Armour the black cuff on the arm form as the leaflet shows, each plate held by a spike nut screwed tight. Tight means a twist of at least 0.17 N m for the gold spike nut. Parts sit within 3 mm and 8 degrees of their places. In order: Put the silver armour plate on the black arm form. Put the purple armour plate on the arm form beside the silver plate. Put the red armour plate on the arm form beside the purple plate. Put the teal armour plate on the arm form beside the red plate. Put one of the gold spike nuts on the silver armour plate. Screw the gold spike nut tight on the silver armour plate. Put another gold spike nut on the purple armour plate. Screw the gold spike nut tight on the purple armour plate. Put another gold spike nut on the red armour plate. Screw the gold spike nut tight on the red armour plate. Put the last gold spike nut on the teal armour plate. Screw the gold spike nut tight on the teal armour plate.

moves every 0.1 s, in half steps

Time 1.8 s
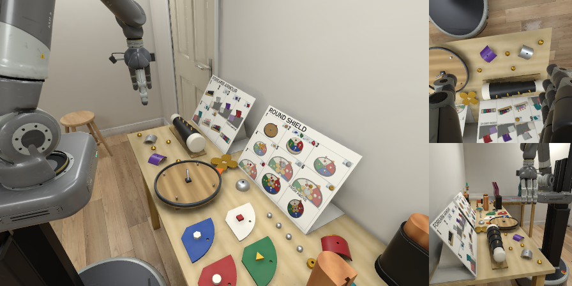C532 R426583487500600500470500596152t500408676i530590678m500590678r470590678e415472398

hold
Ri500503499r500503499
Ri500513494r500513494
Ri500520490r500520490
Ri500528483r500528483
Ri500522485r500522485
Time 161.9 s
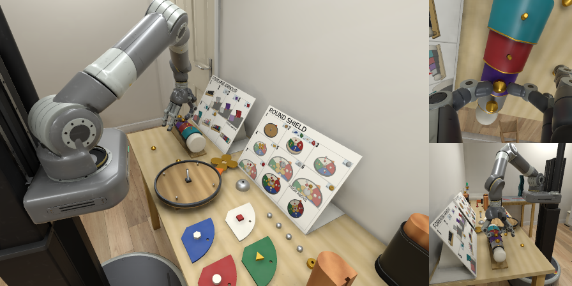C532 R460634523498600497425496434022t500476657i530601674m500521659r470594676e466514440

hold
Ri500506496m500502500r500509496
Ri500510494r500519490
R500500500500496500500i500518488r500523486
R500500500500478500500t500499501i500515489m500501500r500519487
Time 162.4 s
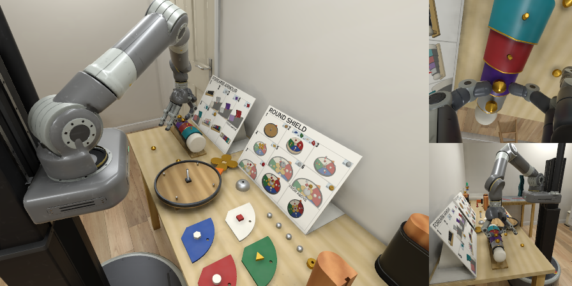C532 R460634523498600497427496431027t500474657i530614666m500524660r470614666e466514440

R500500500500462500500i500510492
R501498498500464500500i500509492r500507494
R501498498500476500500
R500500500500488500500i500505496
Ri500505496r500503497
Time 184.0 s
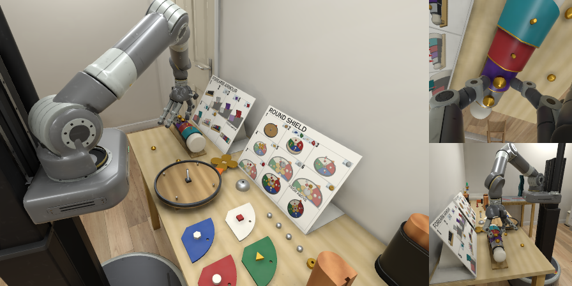C532 R460631523498600497436496424035t500469675i530625657m500528678r470622659e466514439

Rt500501501m500499501r500504497
Rt500504500m500496500
Rt500505500m500495500
Rt500505500m500495500
Rt500505500m500495500
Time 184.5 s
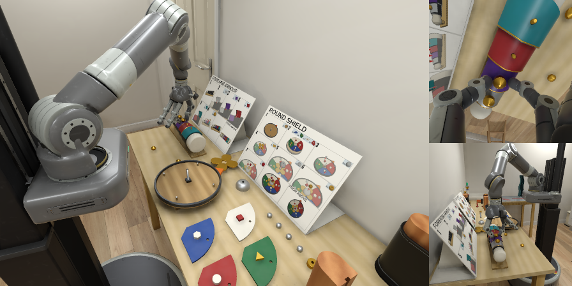C532 R460631523498600497436496424027t500473676i530625657m500524678r470624658e466514439

Rt500505500m500495500
Rt500499500m500495500
Rt500501500m500499500
Rt500508498i500498501m500489496r500499500
Rt500517494i500495504m500477490r500496503
Rt500524490i500492507m500467483r500493506
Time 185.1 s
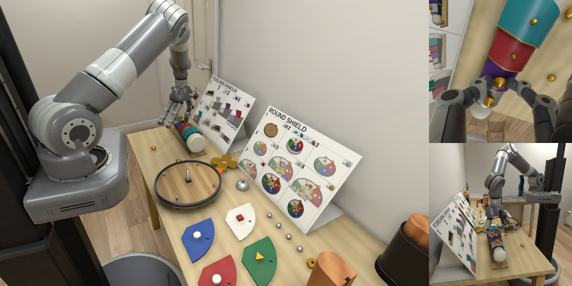C532 R460631523498600497436496424019t500476676i530620661m500519678r470619662e466514439

Ri500493506r500493505
Ri500494504m500467484r500494504
Ri500494504r500495504
Ri500495503r500492505
Ri500493504
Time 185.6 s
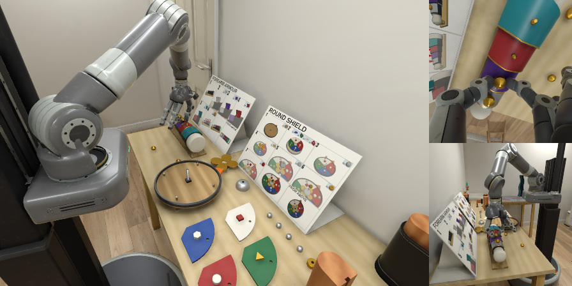C532 R460632523498600497436496423018t500477675i530610669m500519677r470609669e466514439

R500498500500510500500i500493504r500495503
R500498500501522498500i500493504r500495502
R500498500501528498500i500494503r500495502
R500498500500530500500
R500498500500530500500i500496502r500494503
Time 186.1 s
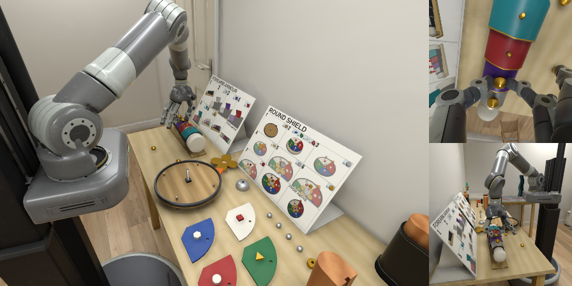C532 R460632523498600497424497435018t500477675i530600674m500518677r470600674e465513439

R501498498500530500500i500496502
R501496498500528500500
R501496498500528500500
R501496498500530500500
R501496498500530500500
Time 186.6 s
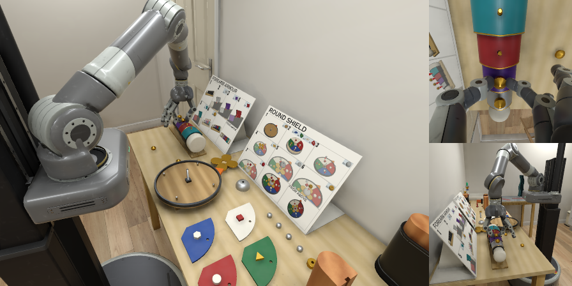C532 R460632523497600498408496461018t500477675i530596676m500518677r470596676e464512439

R500496500502530501500t500522491i500498500r500499500
R499498502502530501500
R498498504500530500500
R498496504500528500500
R498496504501518498500
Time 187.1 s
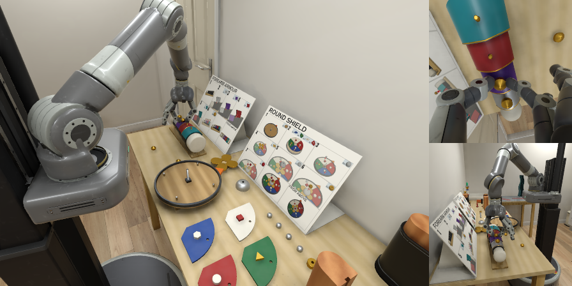C532 R460632523496600499401496488017t500478675i530594676m500519678r470594676e463511439

R500498504501508498500
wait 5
R500500500500500500500
hold
hold
hold
Rt500513495m500479491
Rt500502499m500496499
Rt500499500m500501500
Rt500498500m500502500
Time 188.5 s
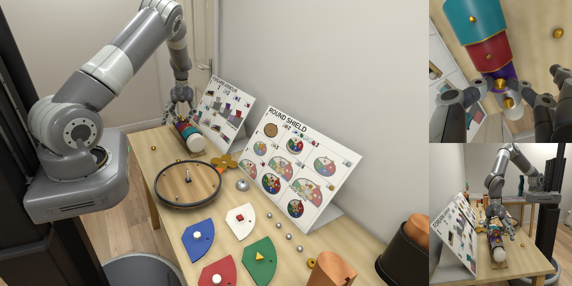C532 R460632523497600499400496491021t500476676i530594676m500521678r470594676e463511439

Rt500497500m500503500
Rt500497500
Rt500497500i500502499m500503500r500502499
Rt500499500i500513494r500513494
Ri500520489m500502500r500520489
Rr500519488
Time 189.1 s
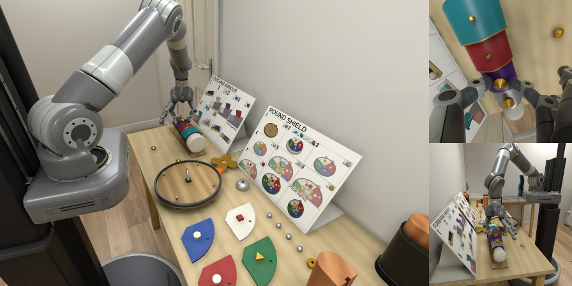C532 R460632523497600499400497491029t500473676i530609669m500525678r470609669e463511440

Ri500516489r500514490
Rt500499500i500512491r500511491
Ri500509493r500508493
Ri500505496
Rr500503498
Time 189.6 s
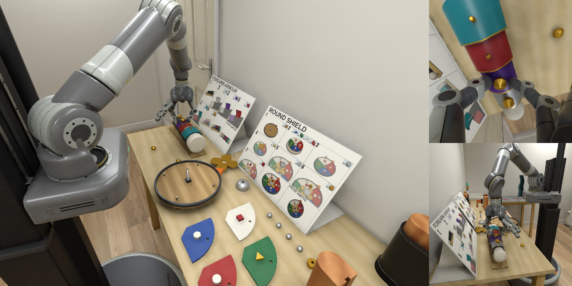C532 R460632523497600499400497491030t500472676i530624657m500525678r470623658e463511439

Ri500501499r500502499
hold
hold
Rt500498501i500502498m500502501
Rt500486505m500515504
Rt500463507m500538506
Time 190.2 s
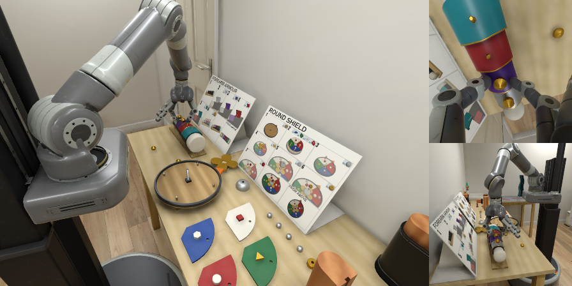C532 R460632523497600499400497491032t500471676i530622659m500526679r470625657e463511439

Rt500448502m500552501
Rt500448495m500549495
Rt500466494m500531494
Rm500515496
Rt500492497
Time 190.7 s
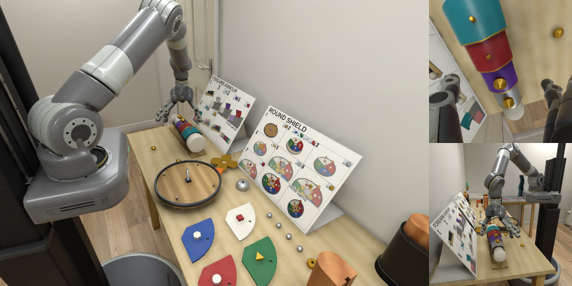C532 R460632523497600499400497491152t500411677i530622659m500589679r470625657e463511440

hold
R496488498500498500500t500504499i500502498m500494500
R492460494502494501500t500510499m500489499
R475446482502486501500t500511499m500489499
R446468460500468500500t500510499m500490499
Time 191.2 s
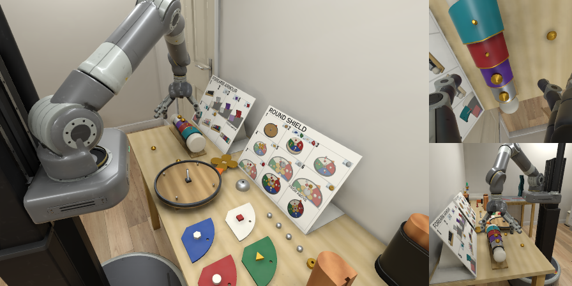C532 R459626522497600500401496488142t500416676i530622660m500581679r470625657e462505436

R424504444498456499500t500508500m500488500
R418536439498454499500t500507500m500488500
R421556441499454502500t500507500m500488500
R426564445499456502500t500507500m500488500
R431568449497460501500t500509500m500488500
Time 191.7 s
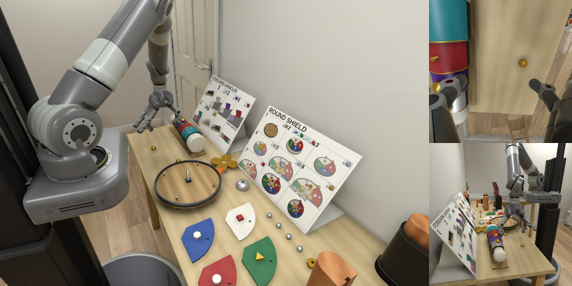C532 R438632507498600498414497449114t500426676i530621660m500564678r470625657e458501434

R442560459499466502500t500509500m500488500
R455548464499474502500t500509500m500488499
R468534474499480502500t500509500m500488494
R477524483499486502500t500509500m500488489
Rt500510500m500487484
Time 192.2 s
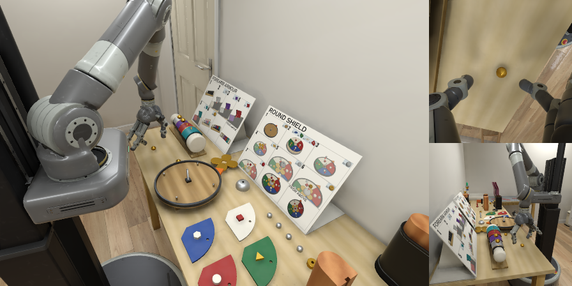C532 R425646497498600497431496428083t500438676i530621660m500544674r470625657e456504439

Rt500510500m500489488
R500498500t500510499m500491493
Rt500511492m500497498
Rt500512487m500497499
Rt500512484m500498500
